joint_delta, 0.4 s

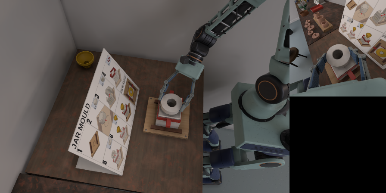R joints 55 19 24 141 -119 -51 -150, 372 35 156, 31 71 -63, 92 -40 0, 84. Torso joints 272. Base. Camera 454 469 893, 3 -51 -86, -99 -14 4

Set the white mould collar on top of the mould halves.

R504514495496496499491491 B500500500
